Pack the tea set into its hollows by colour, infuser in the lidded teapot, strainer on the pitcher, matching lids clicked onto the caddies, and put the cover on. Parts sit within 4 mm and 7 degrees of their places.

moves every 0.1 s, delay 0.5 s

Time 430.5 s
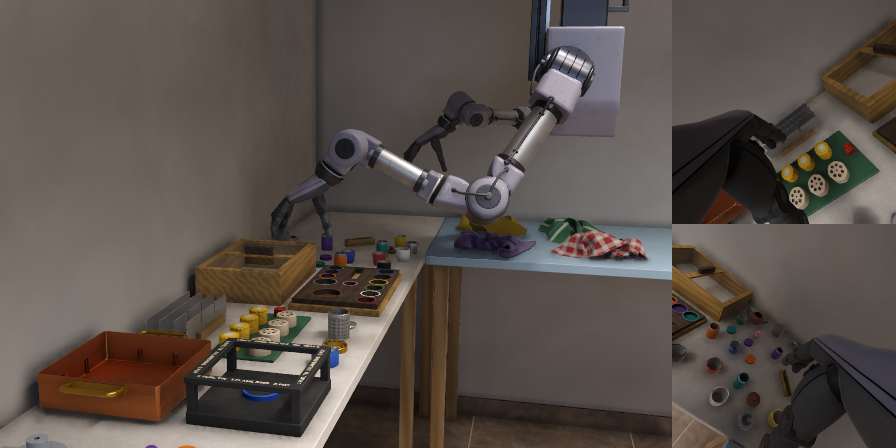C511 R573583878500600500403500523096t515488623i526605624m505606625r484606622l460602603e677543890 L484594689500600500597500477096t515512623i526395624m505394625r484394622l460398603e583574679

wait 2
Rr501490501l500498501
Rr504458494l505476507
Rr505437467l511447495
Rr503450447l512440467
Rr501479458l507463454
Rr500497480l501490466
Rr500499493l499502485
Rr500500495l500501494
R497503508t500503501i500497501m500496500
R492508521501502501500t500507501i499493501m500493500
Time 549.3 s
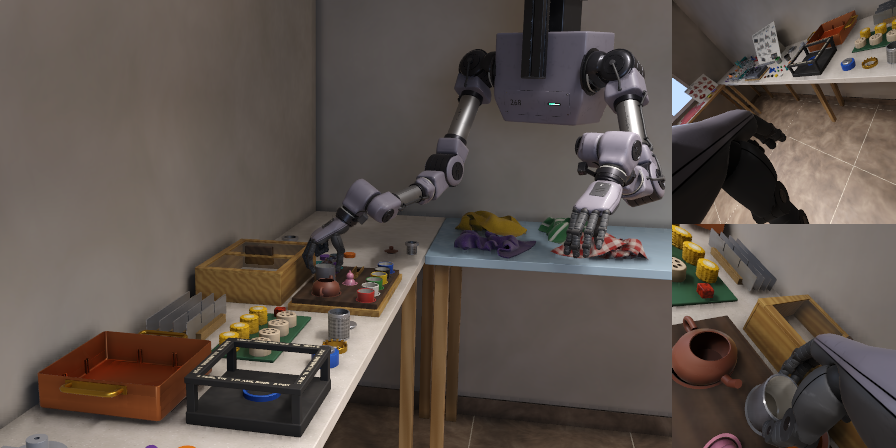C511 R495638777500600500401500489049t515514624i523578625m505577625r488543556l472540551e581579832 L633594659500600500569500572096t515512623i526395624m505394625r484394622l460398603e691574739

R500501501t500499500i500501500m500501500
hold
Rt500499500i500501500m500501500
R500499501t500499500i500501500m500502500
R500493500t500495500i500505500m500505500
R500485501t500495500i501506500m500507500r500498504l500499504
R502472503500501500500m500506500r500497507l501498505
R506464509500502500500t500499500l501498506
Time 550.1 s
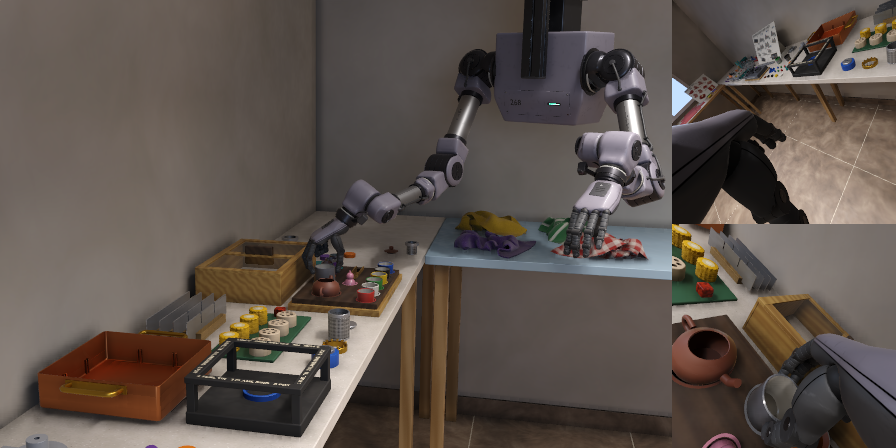C511 R495638777500600500401500489053t515512624i523580625m505578625r488543556l472540551e581579832 L633594659500600500569500572096t515512623i526395624m505394625r484394622l460398603e691574739

R515472523500505500500r500499505l500499504
R525486539501508499500r500500503l500499503
R531497548501511499500r500500503
R531502549500511500500l500500501
R529505547500511500500
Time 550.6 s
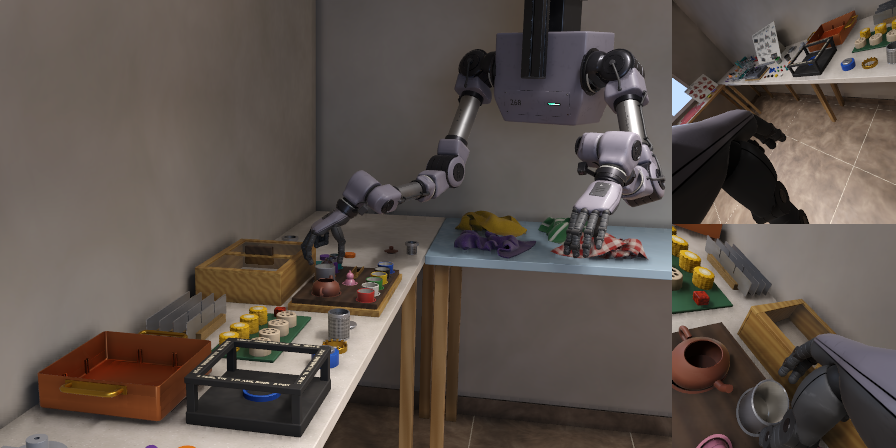C511 R496626780499600499400499491064t515507624i524586625m505586625r489540563l473538557e583580834 L633594658500600500569500572096t515512623i526395624m505394625r484394622l460398603e691574739

R530506549501511499500
R530506548501511499500
R530506548501511500500
R530506549501511500500
R530505548500511500500
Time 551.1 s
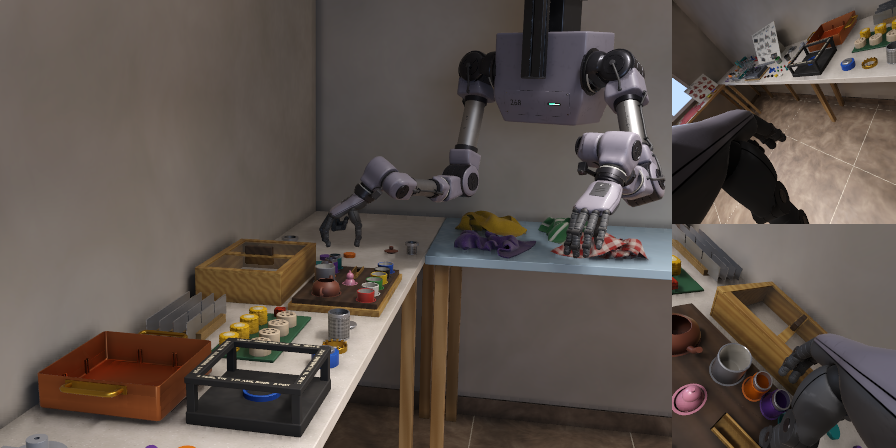C511 R510625802499600499400500508064t515507624i524586625m505586625r489540566l473538559e599590850 L633594659500600500569500572096t515512623i526395624m505394625r484394622l460398603e691574739

R529505548500511499500
R530506549500511499500
R530506549501511500500
R530505547501511500500
R529505547500511500500
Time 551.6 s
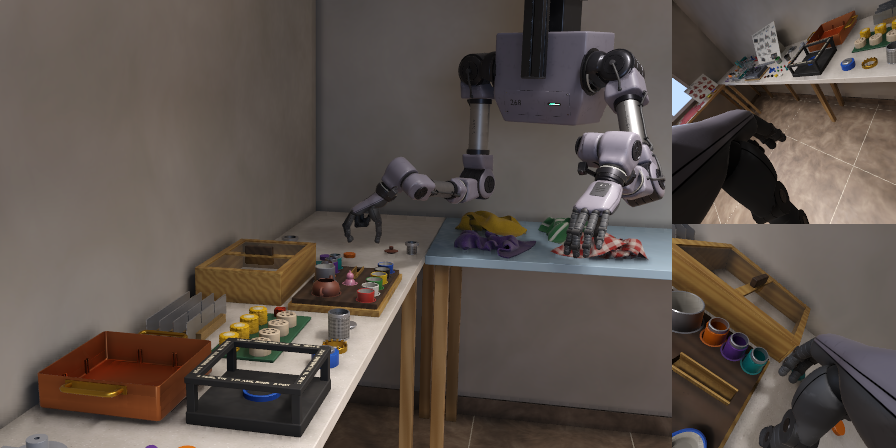C511 R526628826499600499404500527064t515507624i524586625m505586625r489540566l473538559e614593869 L633594659500600500569500572096t515512623i526395624m505394625r484394622l460398603e691574739

R530505548500511499500
R530505548501511499500
R530506547501511500500
R530506548500511500500
R529507547500510500500
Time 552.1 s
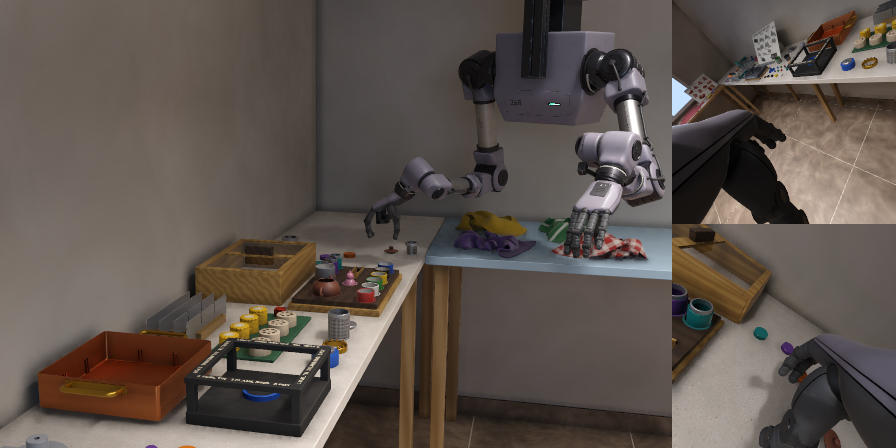C511 R543631854499600499412500548064t515507624i524586625m505586625r489540566l473538559e628589891 L633594658500600500569500572096t515512623i526395624m505394625r484394622l460398603e691574739

R527510544500510500500
R523514537500508499500
R516515526501506499500
R508513514501503500500
R503508504
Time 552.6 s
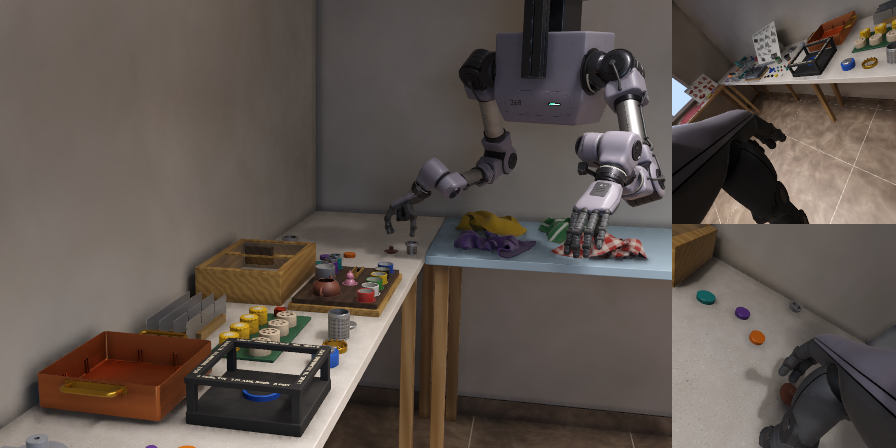C511 R557633877500600499422500562064t515507624i524586625m505586625r489540566l473538559e639576914 L633594659500600500569500572096t515512623i526395624m505394625r484394622l460398603e691574739

hold
hold
hold
R500506500t500502500i500498500m500498500
R500512501t500506500i499495500m500495500
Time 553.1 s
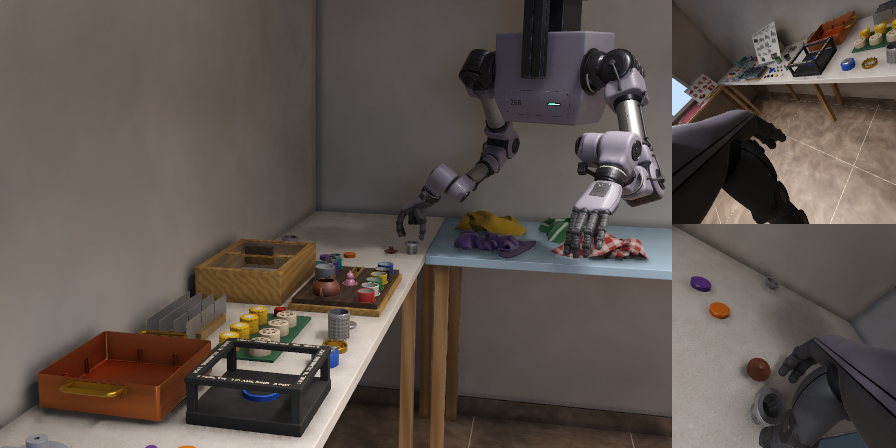C511 R564640889500600500428500569064t515507624i524586625m505586625r489540566l473538559e642568923 L633594658500600500569500572096t515512623i526395624m505394625r484394622l460398603e691574739

R500513501t500509500i499492500m500492500
R500510500t500510500i499490500m500490500
R500506500t500511500i499489500m500489500
Rt500510500i499489500m500489500
Rt500509500i500495500m500495500
Rt501501499i500499499m500500499
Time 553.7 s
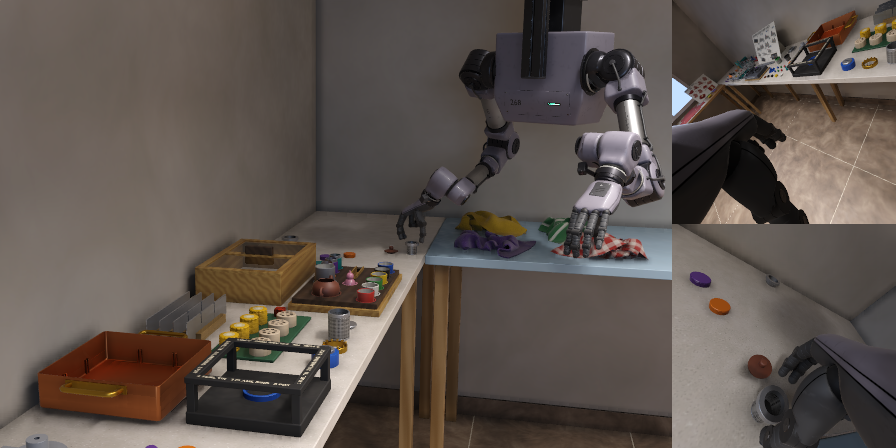C511 R564643889500600500428500569057t515511624i524582625m505583625r489540566l473538559e642569922 L633594659500600500569500572096t515512623i526395624m505394625r484394622l460398603e691574739

Rt501506498i500498499m500498498r500500498l500500498
Rt501508498i500496499m500497498r500500497
Ri500495499m500496499r500500497l500500497
Rr500500497
R500499500r500500497l500500498
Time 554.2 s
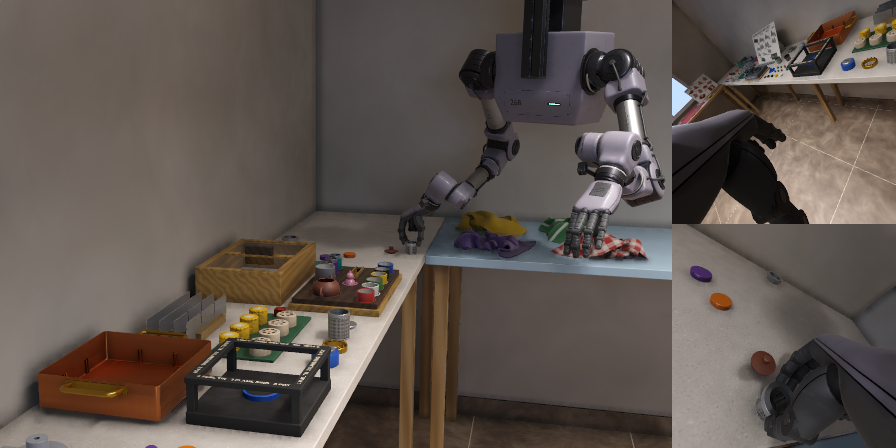C511 R564645889500600500428500569038t514519625i523572626m505572626r489540566l473538559e642569921 L633594659500600500569500572096t515512623i526395624m505394625r484394622l460398603e691574739

R500493499t500508499r500500497l500500498
R498487497500499500500
R492481485500496500500r500501497l500501498
R485478471500492500500
R480480457500488500500t501508499r500501497l500501498
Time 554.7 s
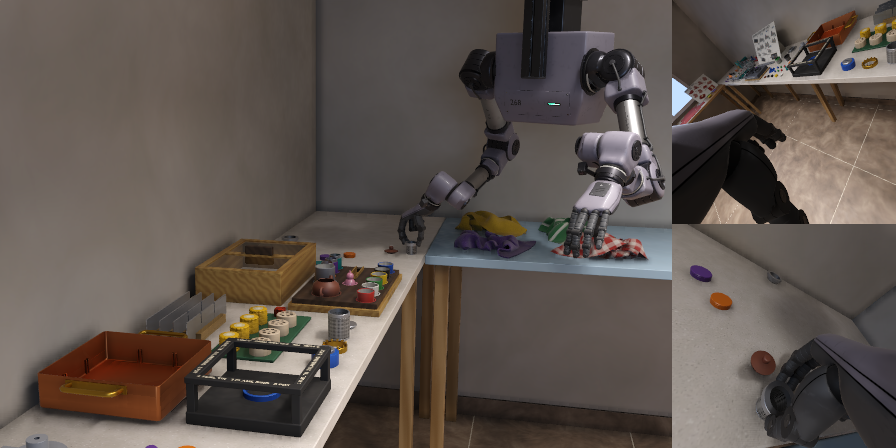C511 R564645889500600500428500569037t515520624i523572625m505572625r489540562l473538556e642569921 L633594659500600500569500572096t515512623i526395624m505394625r484394622l460398603e691574739

R477485452500486500500
R475489449500486500500
R475491449500485500500r500501499l500501499
R475492449499485500500
R475492450499485500500
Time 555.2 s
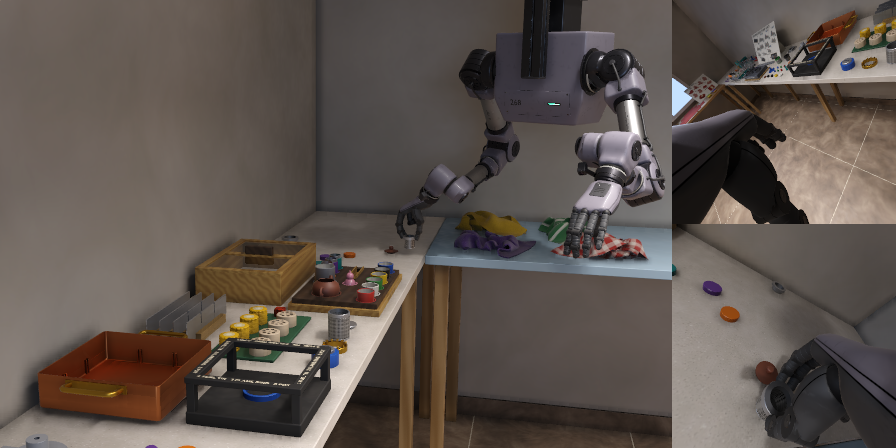C511 R559636878500600500421500561037t514520624i523572625m505572625r488541557l473539553e641574915 L633594659500600500569500572096t515512623i526395624m505394625r484394622l460398603e691574739

R475492450500486500500
R475492449500485500500
R476492448499485500500
R476492450499485501500
R476492450500486501500
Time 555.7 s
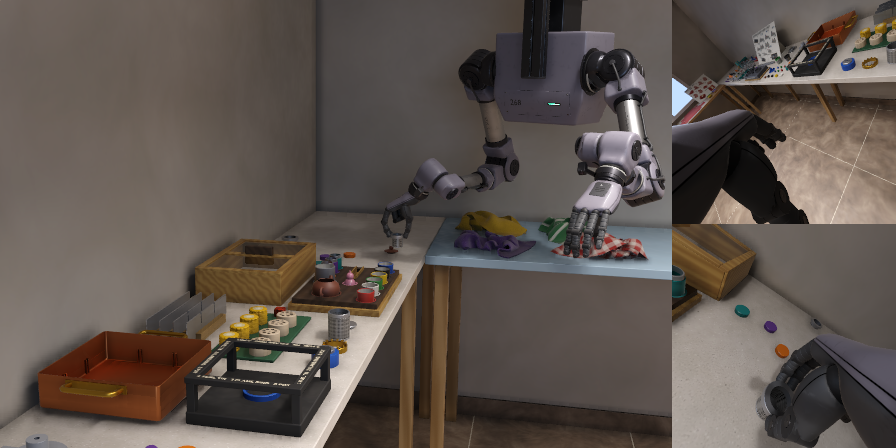C511 R546631852500600500408500538037t515520624i523572625m505572625r488542556l472540552e634587892 L633594659500600500569500572096t515512623i526395624m505394625r484394622l460398603e691574739

R475492449500486500500
R475492450499486500500
R475491450499485500500
R476492450499485500500
R475492449499485500500
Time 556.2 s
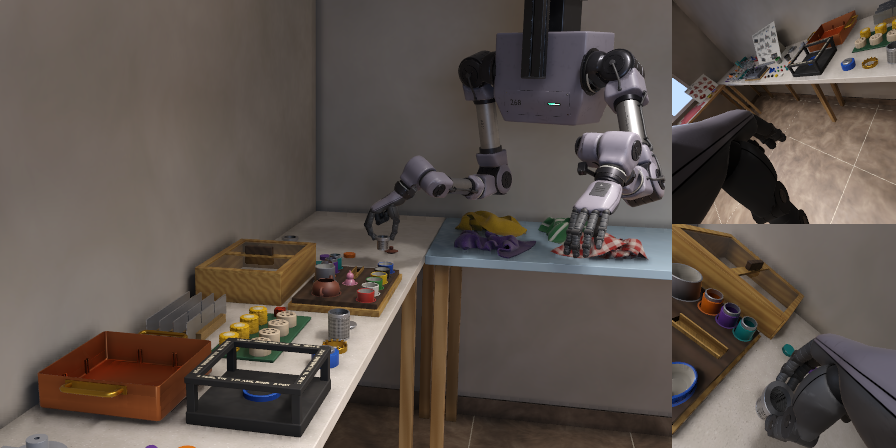C511 R535627828500600500401500515037t515520624i523572625m505572625r488542556l472540552e623593869 L633594659500600500569500572096t515512623i526395624m505394625r484394622l460398603e691574739

R475492449500485500500
R476491451500486501500
R476492451499486501500
R476492451499486500500
R475492450499486500500
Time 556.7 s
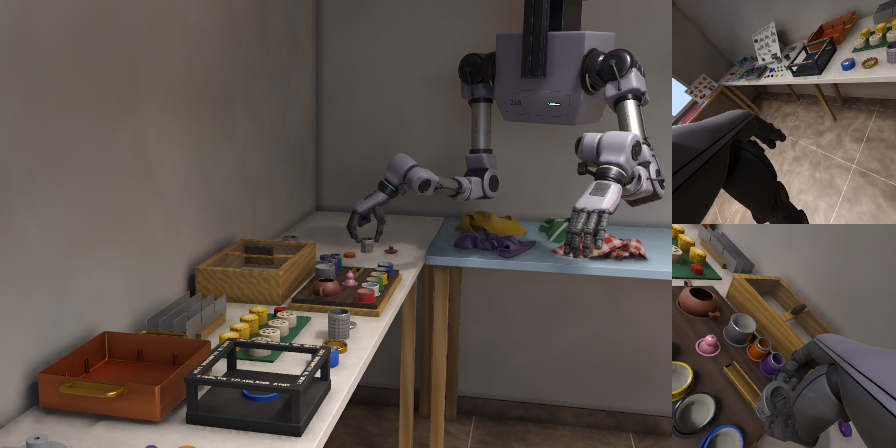C511 R522623802500600500401500489037t515520624i523572625m505572625r488542556l472540552e608591850 L633594659500600500569500572096t515512623i526395624m505394625r484394622l460398603e691574739

R475492450499486500500
R476495450499485500500
R477500452499486500500
R481513461500489501500
R487524474500492501500
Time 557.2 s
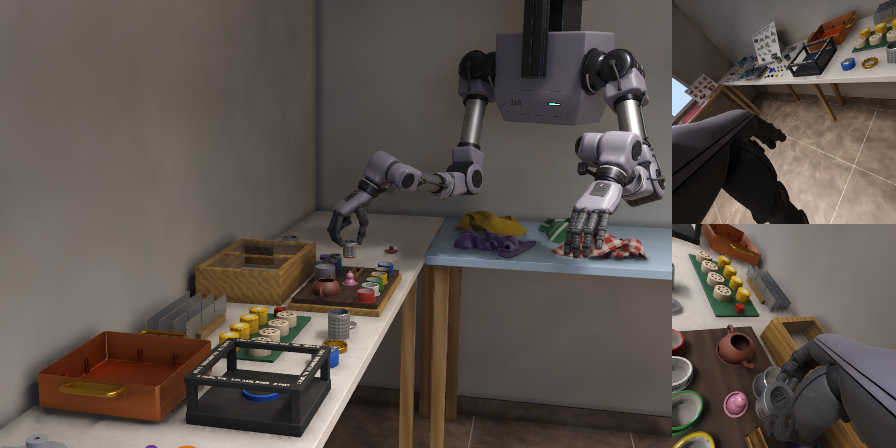C511 R509619776500600500407500463037t515520624i523572625m505572625r488542556l472540552e592583833 L633594659500600500569500572096t515512623i526395624m505394625r484394622l460398603e691574739

R494527488
R498521497499499500500
R500512501
hold
hold
